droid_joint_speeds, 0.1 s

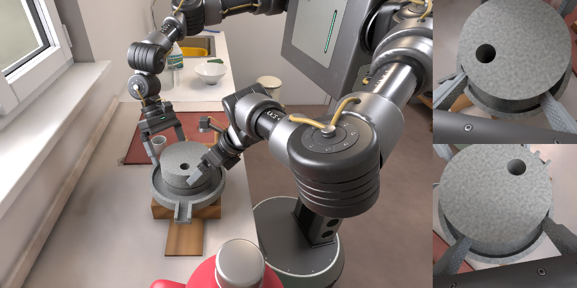R joints 85 0 -107 58 -52 30 -158, 567 61 151, -22 49 -85, 75 64 18, 110. L joints 77 39 -100 127 -57 -43 -67, 480 160 151, 45 -27 -85, -73 -66 -18, 110. Torso joints 829. Base. Camera 574 677 659, -18 -76 -62, -97 23 0

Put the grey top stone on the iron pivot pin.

[0.08, -0.04, -0.34, 0.04, 0.36, 0.16, 0.24, 0.00, -0.06, 0.01, 0.00, -0.03, 0.07, -0.02, -0.09, 0.00, 0.002, 0.000, 0.000, 0.00]
